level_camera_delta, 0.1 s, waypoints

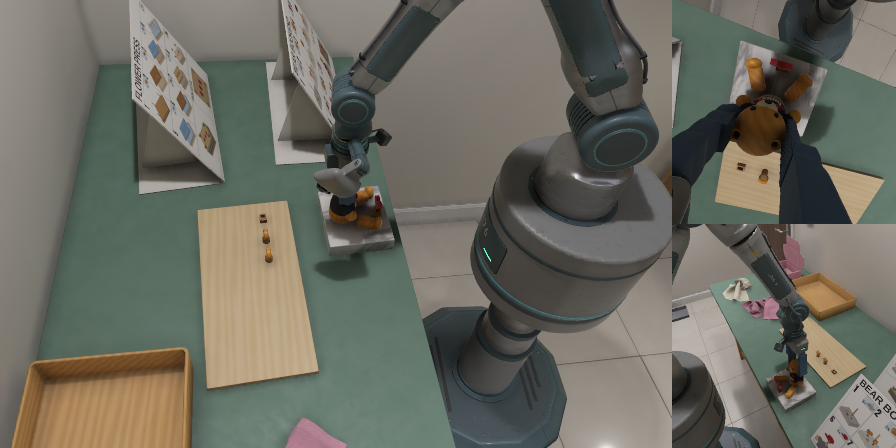R 68 842 774, 2 100 1, 19 0 -98, 54. Base. Camera 970, 4 77 64, 100 -5 0

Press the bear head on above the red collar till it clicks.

R500513500499500500491 B501501500
